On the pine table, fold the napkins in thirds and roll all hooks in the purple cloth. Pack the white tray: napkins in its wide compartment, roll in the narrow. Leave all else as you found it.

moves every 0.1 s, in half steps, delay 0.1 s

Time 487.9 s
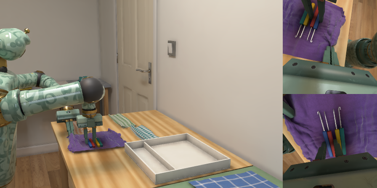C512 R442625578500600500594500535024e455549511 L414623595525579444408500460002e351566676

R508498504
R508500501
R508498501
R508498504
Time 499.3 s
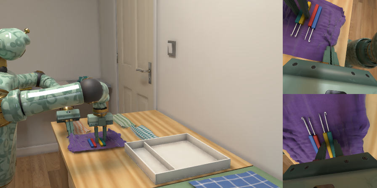C512 R453625583499600500594501535025e454551514 L414623595525579444408500460002e351566676

R500478500
R499478498
R497484500
R490490497
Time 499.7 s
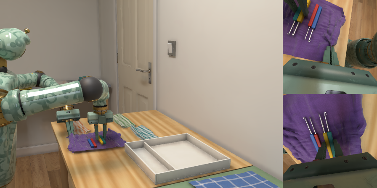C512 R453621582500600500594501535025e454548513 L414623595525579444408500460002e351566676

R482494493
R473498488
R466498486
R467498487
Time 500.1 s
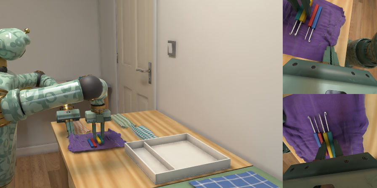C512 R449621581500600500594500535025e454547512 L414623595525579444408500460002e351566676

R471498489
R478500492
R485502494
hold
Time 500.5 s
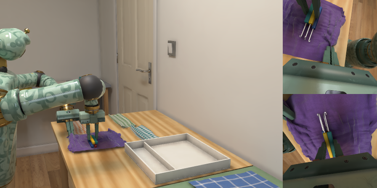C512 R443621579500600500594500535025e454547511 L414623595525579444408500460002e351566676

hold
hold
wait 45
R499500498
R499502498
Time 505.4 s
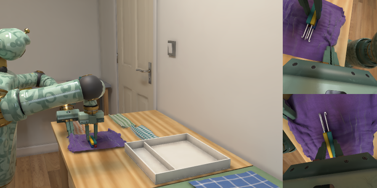C512 R443621579499600500594501535025e454547511 L414623595525579444408500460002e351566676

hold
R500502500
hold
R498500501500500500510
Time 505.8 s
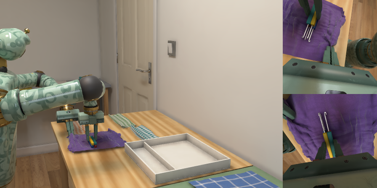C512 R443622579499600500594501535025e454548511 L414623595525579444408500460002e351566676

hold
R499498498
hold
hold
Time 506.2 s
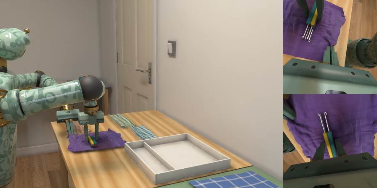C512 R443622579499600500594501535035e454548511 L414623595525579444408500460002e351566676

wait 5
R500488500
R500478500
R499476498
R498480497
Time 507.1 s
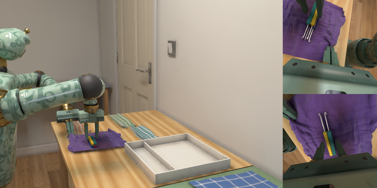C512 R443618579499600500594501535035e454546510 L414623595525579444408500460002e351566676

R493484488502500499500
R486486475503500500500
R476488456504498502500
R469492443505496504500
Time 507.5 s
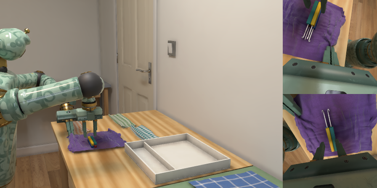C512 R440616574499600502594500535035e455544505 L414623595525579444408500460002e351566676

R465494439505496504500
R466496440504496502500
R467506445504496502500
R468516449
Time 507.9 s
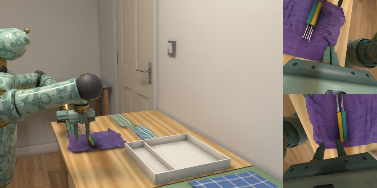C512 R433615561498600506592500538035e457544492 L414623595525579444408500460002e351566676

R473520458501498502500
R478518469501498502500
R489512483
hold
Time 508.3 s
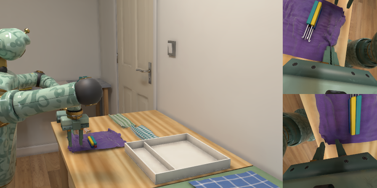C512 R429619555497600507592500539035e457546487 L414623595525579444408500460002e351566676

hold
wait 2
R497500500
R496504498499500498500
R495508496
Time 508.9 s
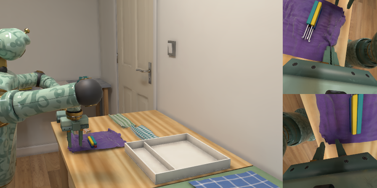C512 R429620555497600507592500539035e457546487 L414623595525579444408500460002e351566676

R495510496
R495512496
R496512498497500500500
R496510498
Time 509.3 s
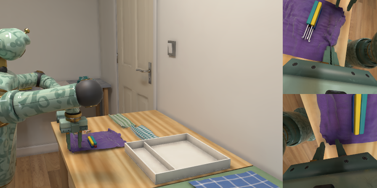C512 R428622554497600506592500539035e457548488 L414623595525579444408500460002e351566676

R497510500
R499510498
R500510500
R500510500
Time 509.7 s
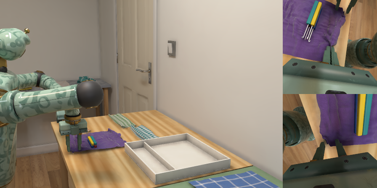C512 R428625554498600505592500539035e458549489 L414623595525579444408500460002e351566676

R497506500
R499502498
hold
hold
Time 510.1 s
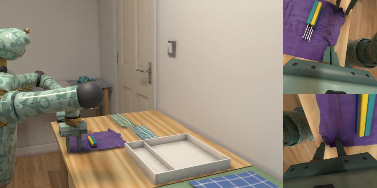C512 R428626554498600505592500539035e458550489 L414623595525579444408500460002e351566676

R500500500500500500497
hold
R501498502500500500497
R501498502
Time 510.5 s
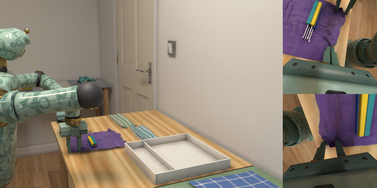C512 R428626554497600505592501539029e458550489 L414623595525579444408500460002e351566676

R501498502500500500497
hold
R500500500500500500497
hold
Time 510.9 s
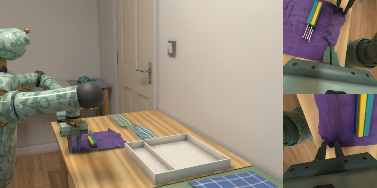C512 R428626554497600505592501539023e458550489 L414623595525579444408500460002e351566676

R500500500502500499497
hold
R499498498500500500497
hold
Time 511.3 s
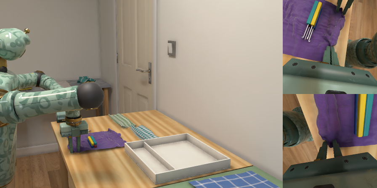C512 R428626554498600505592500539017e458550489 L414623595525579444408500460002e351566676

R500498500500500500497
hold
hold
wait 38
R499500498500500500497
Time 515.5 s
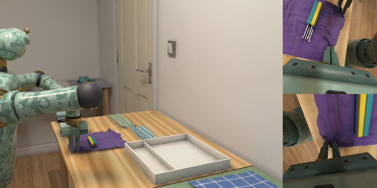C512 R428626554498600505592500539014e458550489 L414623595525579444408500460002e351566676

R500500500
R500500500500500500497
R500498500
R500498500500500500497
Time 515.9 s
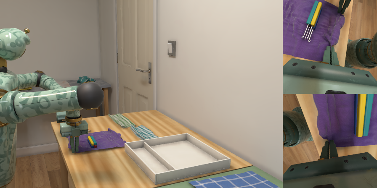C512 R428626554497600505592500539005e458550489 L414623595525579444408500460002e351566676

hold
hold
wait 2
R499500498500500500507
hold
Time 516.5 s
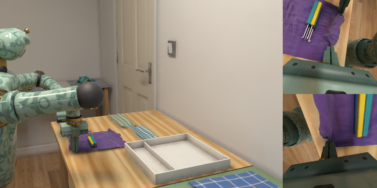C512 R428626554497600505592500539002e458550489 L414623595525579444408500460002e351566676

hold
hold
hold
R504488502501500502500 L504492502504500502500
R510478503502500503500 L508484504506500505500
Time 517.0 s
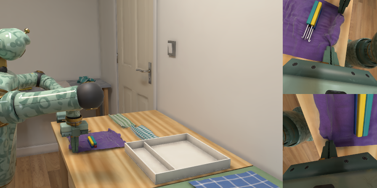C512 R429625555497600505592501539002e458549489 L415622595524580445408500460002e351565676

R512474503504500505500 L514480505506500508500
R515474503502500506500 L515482506506500511500
R518472507499500511500 L518480507505500514500
R521472507497500515500 L519478508505500516500
